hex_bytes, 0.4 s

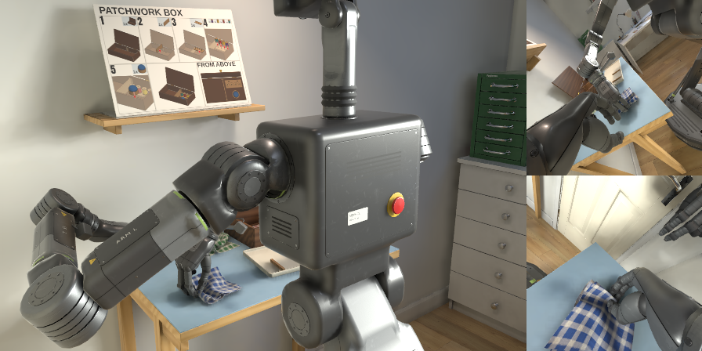R -177 590 1082, 4 100 3, -73 5 -68, 0, tips 16 43 121, 23 59 124, 6 58 124, -10 40 58, -21 40 53. L -304 472 981, 19 97 15, -77 24 -59, 20, tips 15 -29 124, 24 -64 125, 6 -65 125, -10 -40 66, -22 -39 59. Base. Camera 604, 0 26 97, 100 2 0

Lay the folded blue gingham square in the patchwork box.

7FF7C5809800800800FFF8008307E37F57D77EE8007D37F17F48097FB7FA80C7EE800800800800800800CA3800800800800800800800800800800800800800800800800800800
